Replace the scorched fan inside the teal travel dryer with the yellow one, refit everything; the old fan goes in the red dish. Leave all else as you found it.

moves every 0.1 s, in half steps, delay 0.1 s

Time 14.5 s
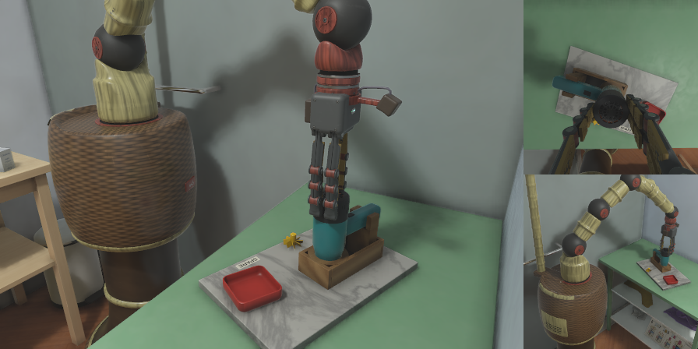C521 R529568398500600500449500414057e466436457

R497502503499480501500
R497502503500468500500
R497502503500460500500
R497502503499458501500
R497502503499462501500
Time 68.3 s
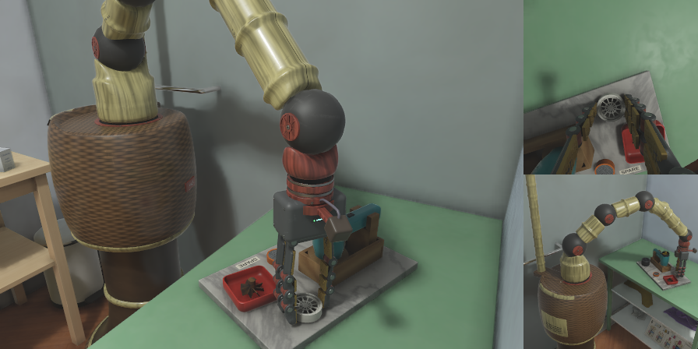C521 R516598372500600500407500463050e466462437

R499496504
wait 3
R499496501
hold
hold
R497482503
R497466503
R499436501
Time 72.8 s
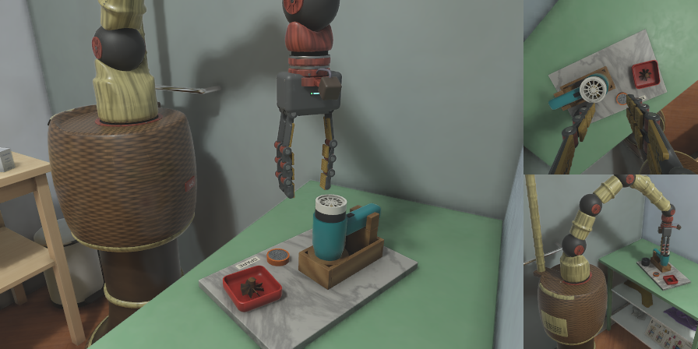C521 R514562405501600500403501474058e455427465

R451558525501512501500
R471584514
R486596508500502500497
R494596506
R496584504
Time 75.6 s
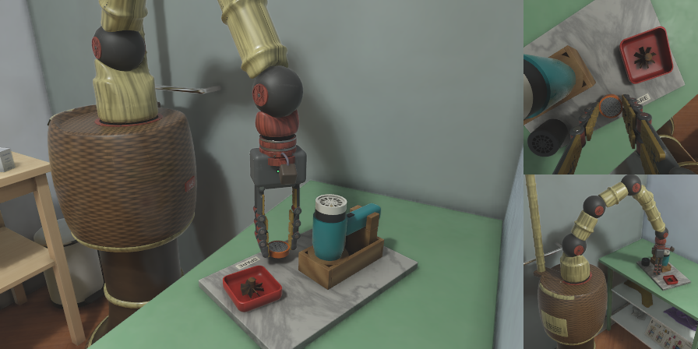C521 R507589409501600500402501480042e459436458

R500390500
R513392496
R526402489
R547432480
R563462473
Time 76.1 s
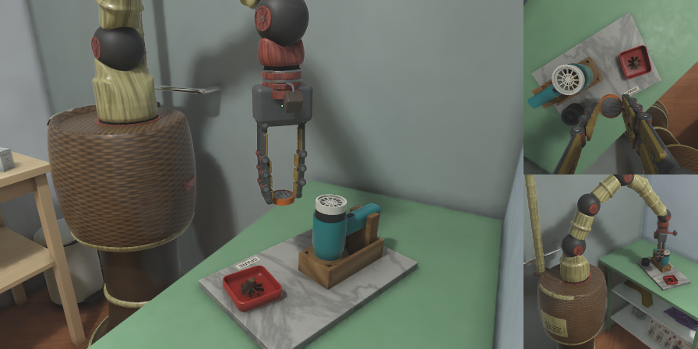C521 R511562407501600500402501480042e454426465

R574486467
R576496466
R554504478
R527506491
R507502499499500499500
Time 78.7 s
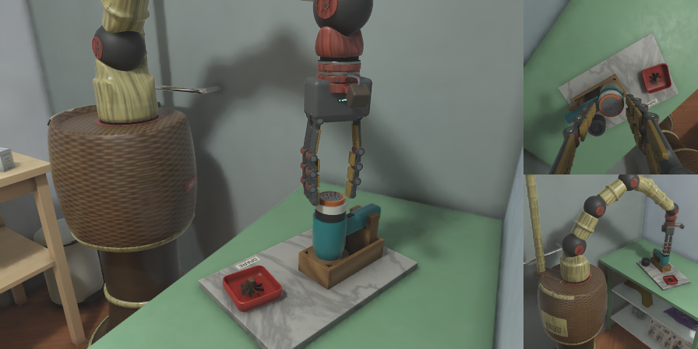C521 R529561399500600500402500479056e464434460

R510480562499482501511
R514488587499474501500
R517500598500470500515
R518518596500466500500
R517538587500466500500
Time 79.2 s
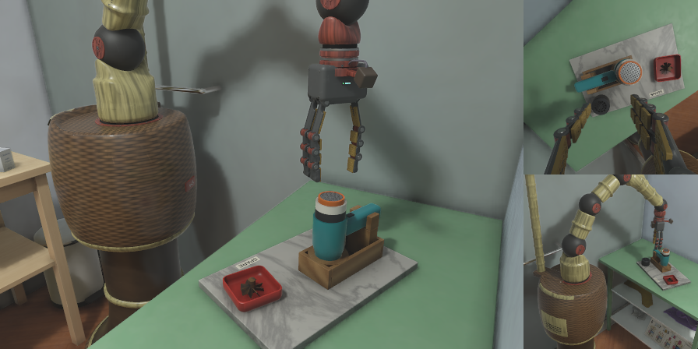C521 R533561421500600499410500456075e464429472

R510566565503480500500
R505582540503494500500
R501590518
R500580506
R497558503
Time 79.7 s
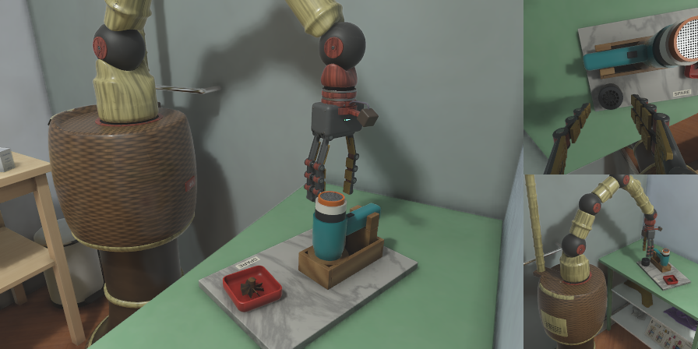C521 R535583431499600500415499448075e473438471

R496532501
R496512501
hold
hold
hold
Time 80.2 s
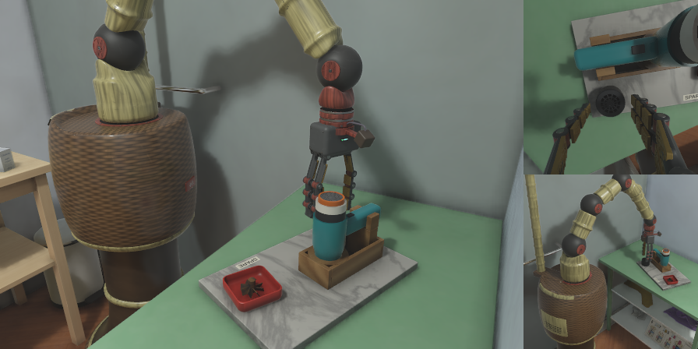C521 R535587431500600500415500448075e475441470

hold
R500496500
hold
hold
R499496501
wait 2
R499506501
R497518503
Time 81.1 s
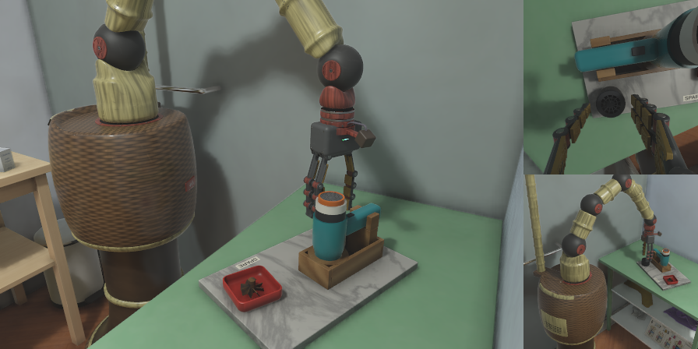C521 R535587431500600500415500448075e475441470

R497530503
R500536503
R500528503
R499514501499500499500
R499504501
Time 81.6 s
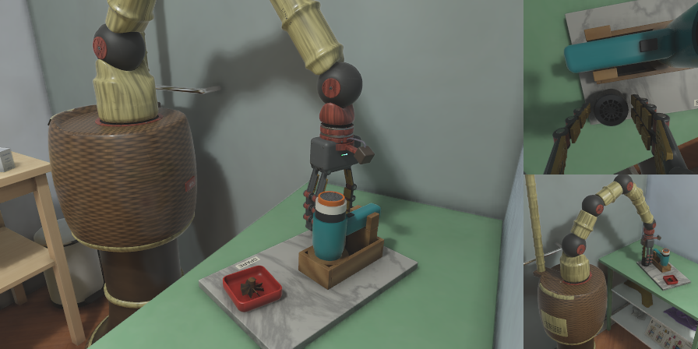C521 R535596431499600500415500448075e478446468

hold
hold
R499496501500500500474
hold
R499498501
hold
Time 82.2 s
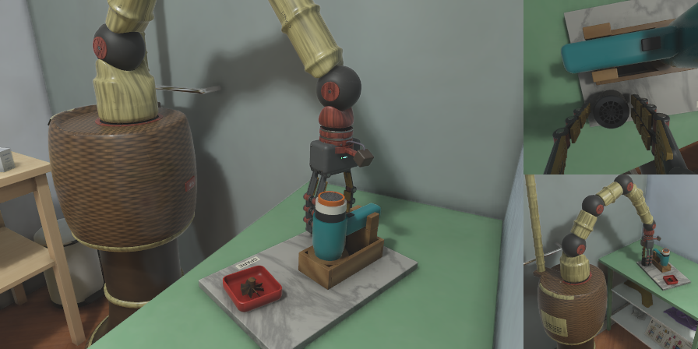C521 R535596431500600500415500448074e478446468

hold
hold
hold
hold
hold
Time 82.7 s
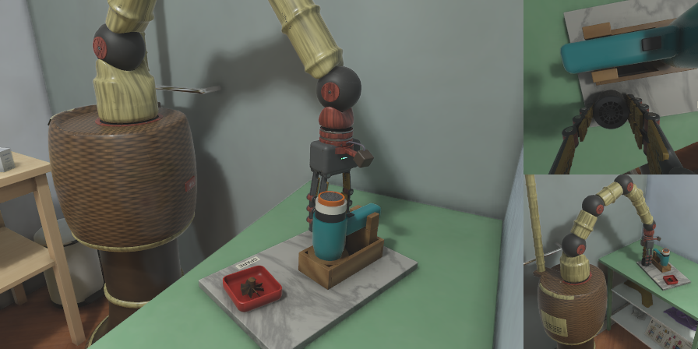C521 R535597431500600500415500448058e478446468

hold
hold
hold
R497484503
R497468503
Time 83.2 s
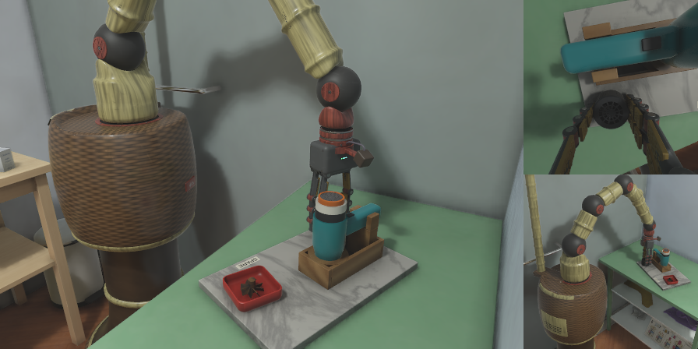C521 R535596431500600500415500448057e478446468

R499442501
R497420503
R499400501
R499394501
R497394494
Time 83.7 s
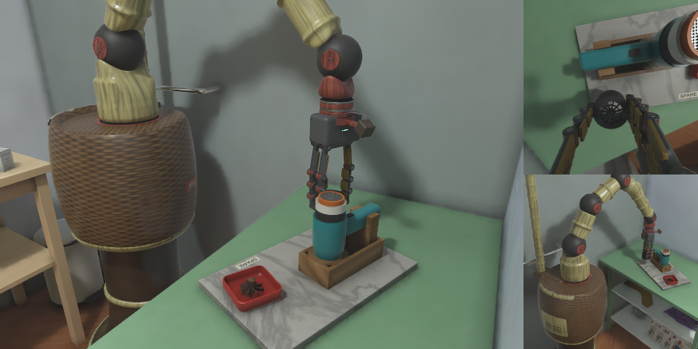C521 R535577431501600499415500448057e469433473

R496398482
R489412457501498501500
R486430433
R483456413500498500500
R480480405500496500500
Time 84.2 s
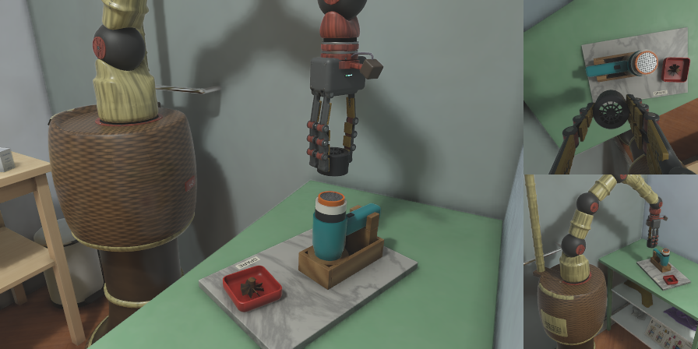C521 R533555420500600500415500447057e462427471

R479496409
R482498420497498500500
R488500447
R493506476
R497504494
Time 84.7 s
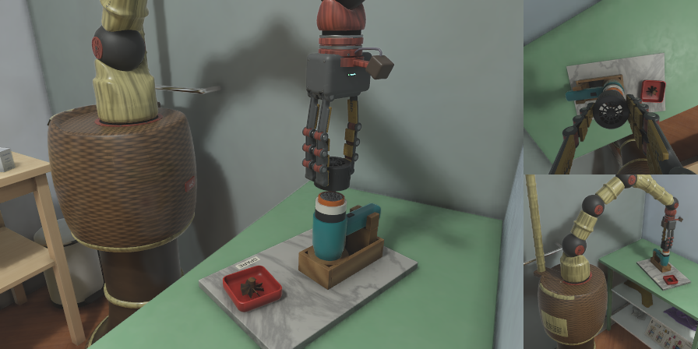C521 R529555399500600500416500445057e462432462

hold
R497496503
hold
hold
hold
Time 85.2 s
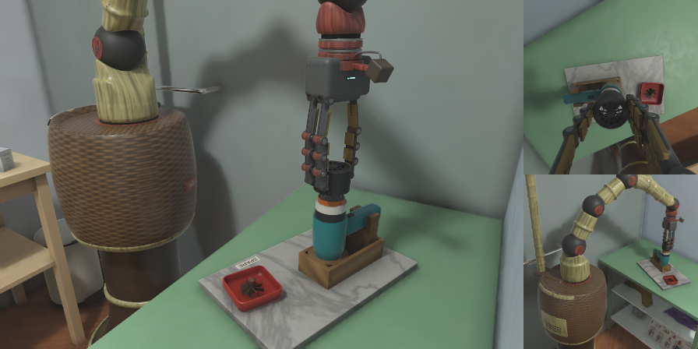C521 R529555398500600500416500445057e462433461

hold
R499496504
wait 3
R499508501
R499520501
R499526501
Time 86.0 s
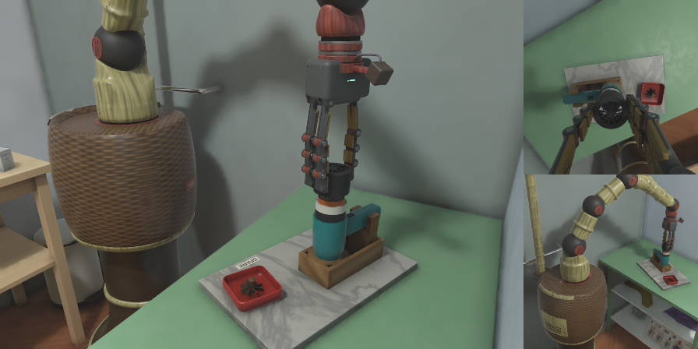C521 R529558398500600500416500445057e463434461

R499524501
R500524503
R499522504
R497520503
R499518501
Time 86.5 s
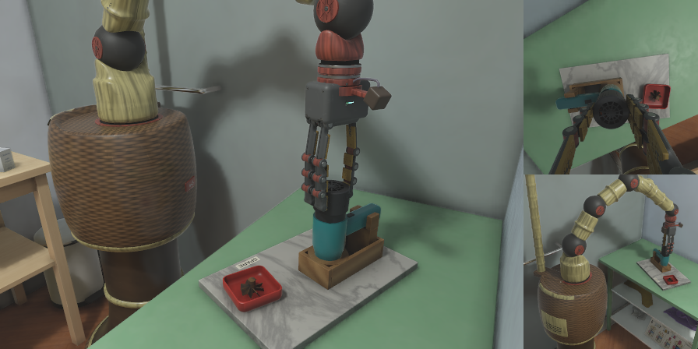C521 R529565398500600500416500445057e465437459

R499510501500510500500
R499500504500524500500
R499500504500538500500
R497500503500552500500
R497500503501566499500
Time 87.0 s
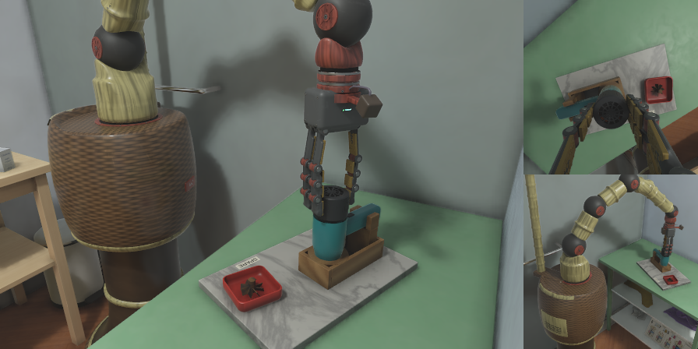C521 R529567398500600500405500469057e465438459

R497500503501578499500
R499500504500592500500
R499500504500602500500
R497500503500606497500
R497500503500606497500
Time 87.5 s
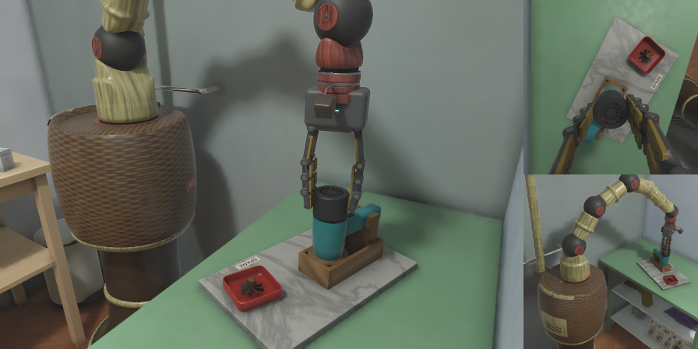C521 R529567398500600500415500553057e465438459

R499500504499608499500
R499500504499608499500
R499500504500608497500
R499500504500606497500
R499500504500606497500
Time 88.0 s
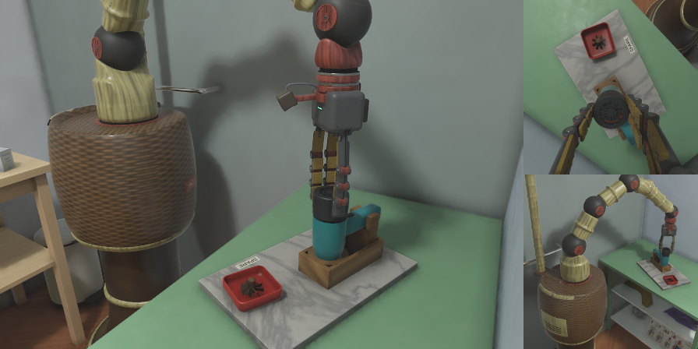C521 R529567398500600500499500600057e465438459

R499500504499608499500
R500500503499608499500
R500500503500608497500
R499500504499608499500
R499500504499606499500
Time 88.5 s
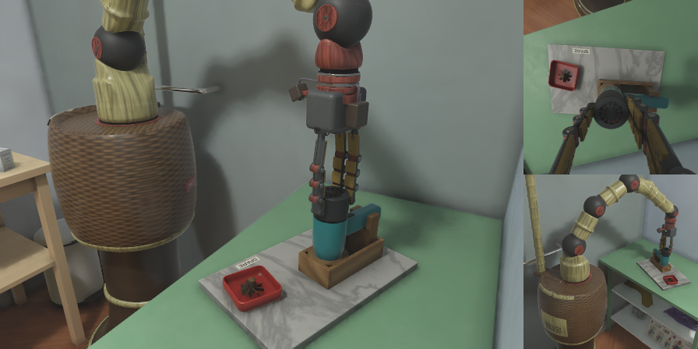C521 R529567399500600500584500554057e465438459

R499500504499606499500
R500498503499608499500
R500498503499608499500
R500500503499606499500
R497498503499606499500
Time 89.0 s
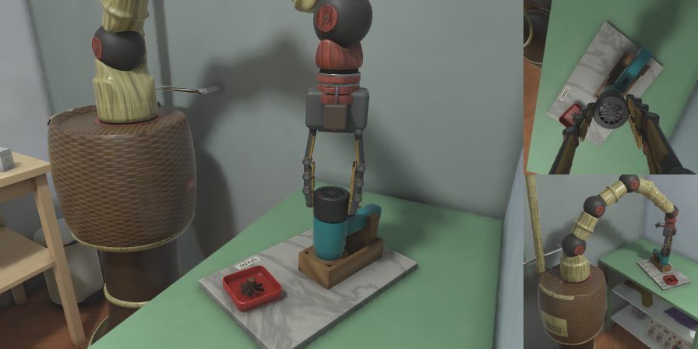C521 R529567399500600500591500458057e465438459

R497498503499606499500
R499498501499606499500
R499498501500606500500
R499498501500606500500
R499498501500604500500
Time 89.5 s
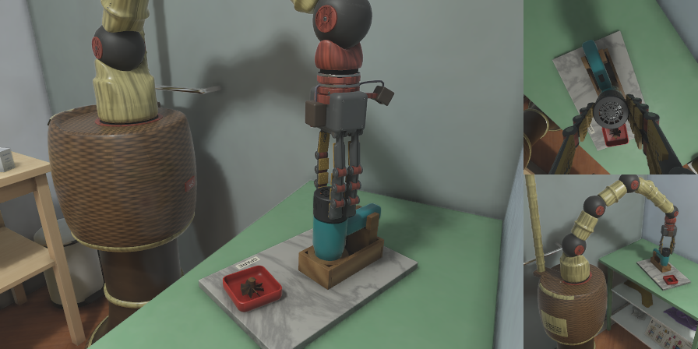C521 R529567398500600500514500401057e465438459

R497498503500592500500
R497498503500576500512
R497498503500558500500
R499498501500542500500
R499498504500522500500
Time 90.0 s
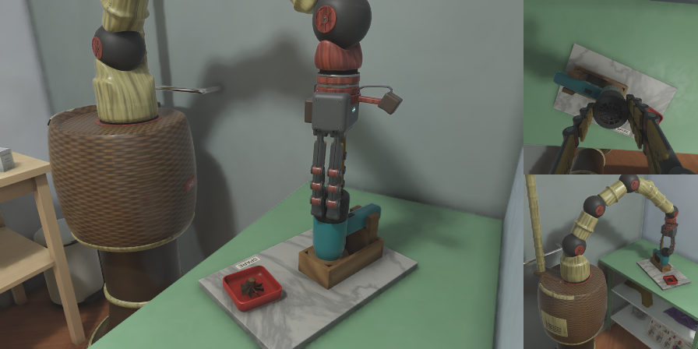C521 R529567398500600500450500413057e465438459

Re516500490
R499496501
hold
hold
hold
hold
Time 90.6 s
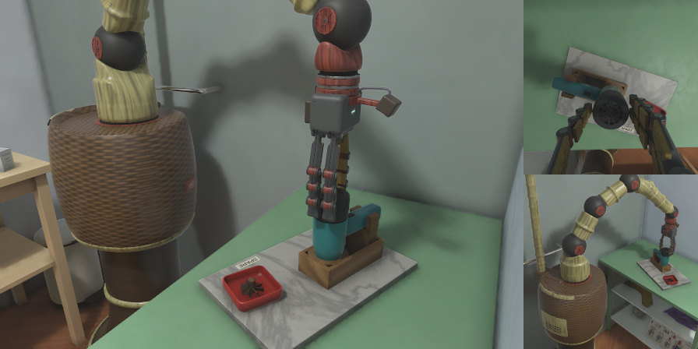C521 R529568398500600500448500415069e465438458

hold
R497496503500478500500
R497496503500452500500
R497496503499428501500
R497496503499408501500
R499496504500398500500
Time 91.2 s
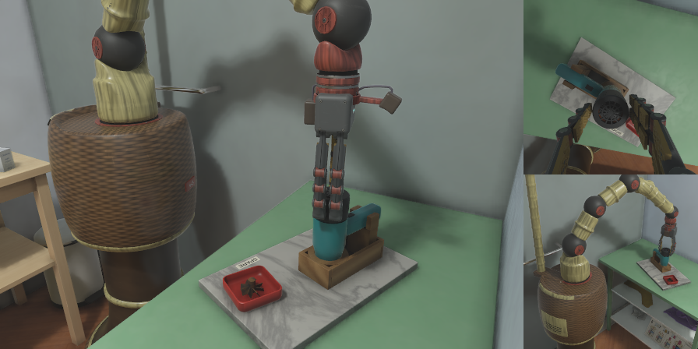C521 R529568398500600500487500401069e465438459

R500496503500396500500
R499496501500398500500
R499496501500398500500
R497496503500398500500
R497496503500396500500
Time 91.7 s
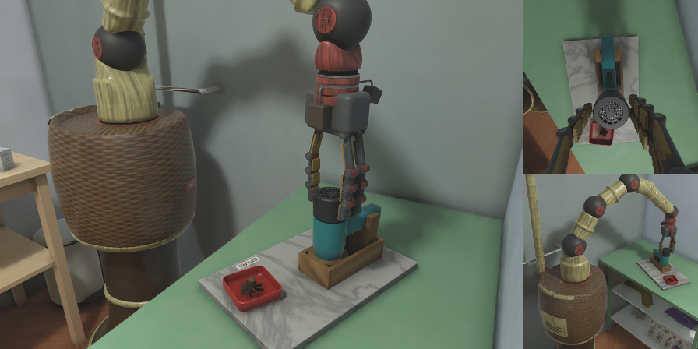C521 R529568398500600500575500434069e465438459

R497496503500396500500
R499496501500398500500
R499496501499398501500
R497496503499398501500
R499496504500398500500
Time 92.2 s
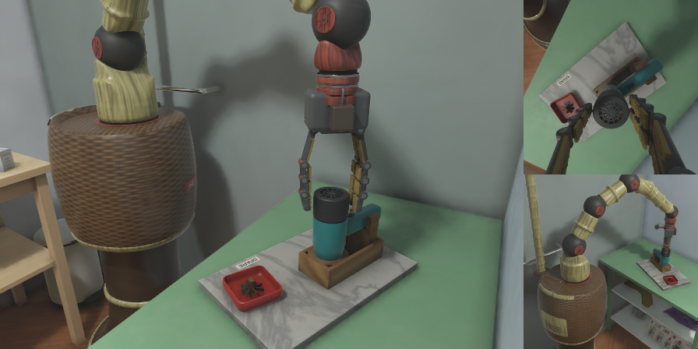C521 R529567398500600500597500525069e465438459

R499496504500396500500
R499498501500396500500
R499498501499398501500
R499496501499398501500
R499496504500396500500
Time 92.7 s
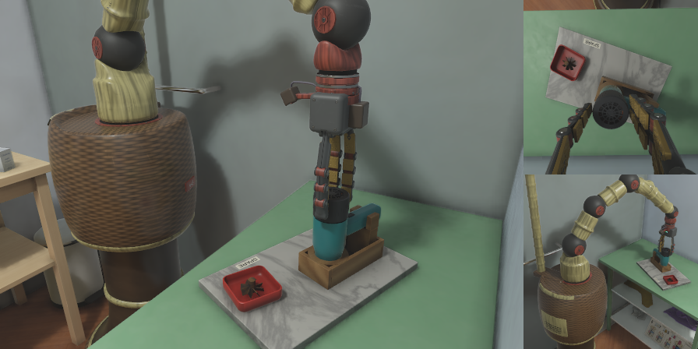C521 R529568398500600500534500594069e465438459

R497496503500396500500
R497496503500398500500
R499496501500398500500
R500496503499398501500
R499498504499398501500
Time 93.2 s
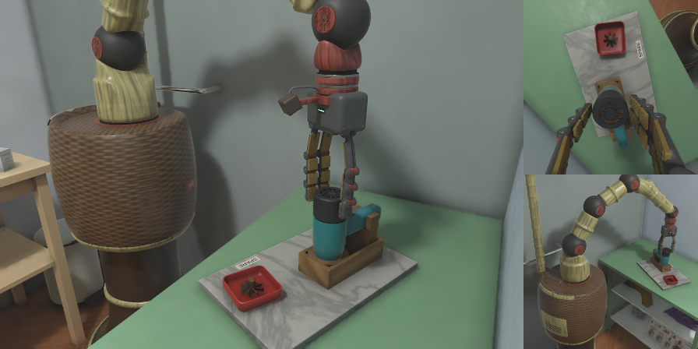C521 R529567398500600500441500581069e465438459

R499496504500396500500
R497496503500396500500
R499496501500398500500
R499496501500398500500
R499496501500400500500
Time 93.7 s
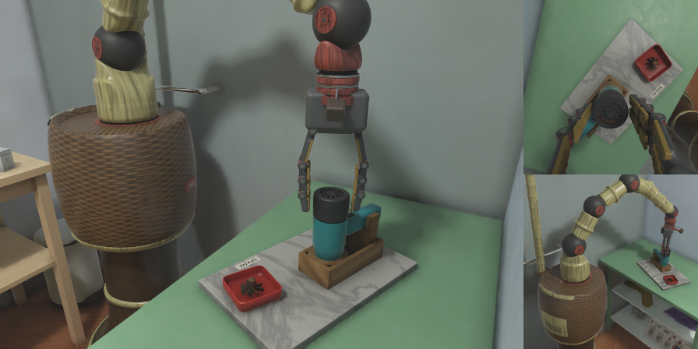C521 R529568398500600500400500496069e465439459

R497496503500418500500
R499496504500442500487
R499496504500468500500
hold
R499496501
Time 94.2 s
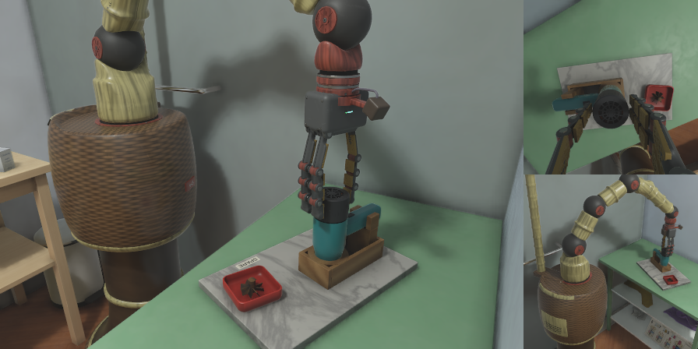C521 R529568399500600500418500443067e465439459

hold
Re513494493
R499496501499504499500
R499496501499522499500
R499496501500546500500
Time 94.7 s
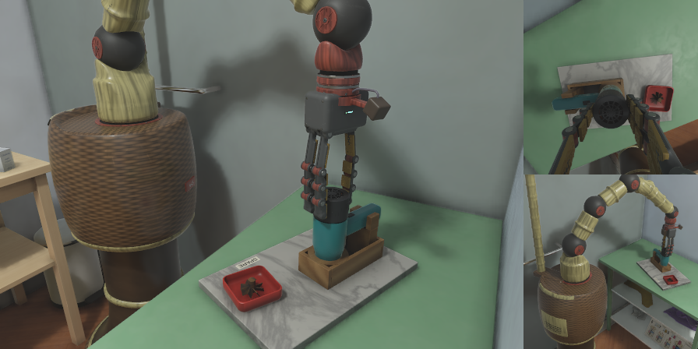C521 R529568399500600500416500446058e465438458

R499496501500570500500
R497496503500590500500
R497496503499600499500
R497496503499602499500
R499496501500600500500
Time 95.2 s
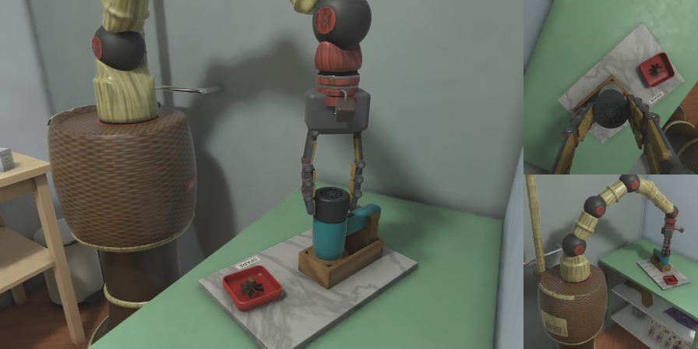C521 R529568399500600500402500519058e465438459

R499496501500600500500
R499496501500600500500
R497496503500600500500
R497496503500602500500
R497496503500602500500
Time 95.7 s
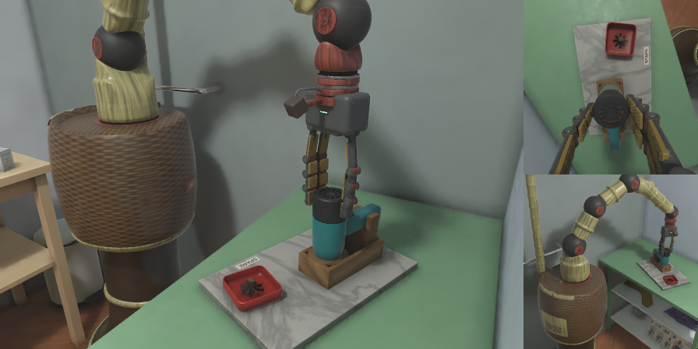C521 R529568398500600500458500591058e465438458

R497496503500600500500
R499496504500600500500
R499496504500600500500
R497496503500602500500
R497496503500602500500
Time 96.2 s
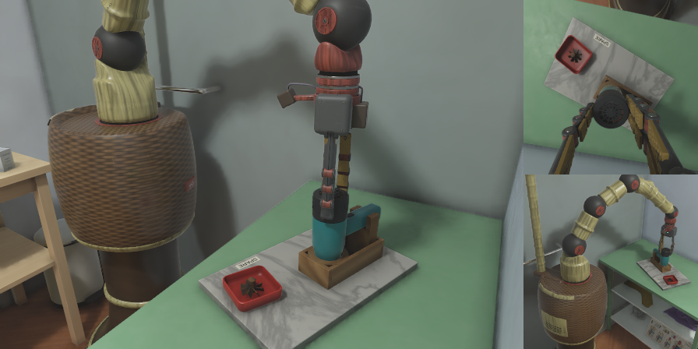C521 R529568398500600500550500587058e465438459

R497496503500600500500
R497496503500600500500
R499496504499600499500
R499496504499600499500
R500496503500602500500
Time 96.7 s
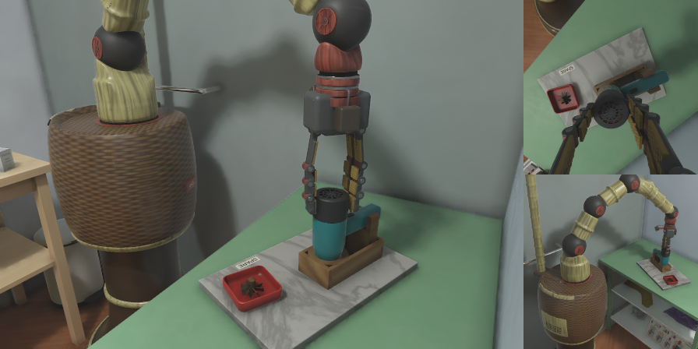C521 R529568398500600500600500509058e465438459

R500496503500602500500
R500496503500600500500
R497496503499600499500
R497496503499600499500
R499496501500600500500
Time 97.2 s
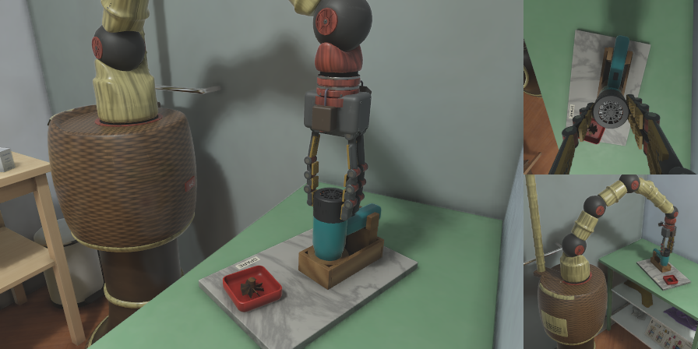C521 R529568399500600500565500424058e465439459

R499496501500602500500
R499496501499602499500
R499496501499598499500
R499496501499580499500
R499498501500560500490
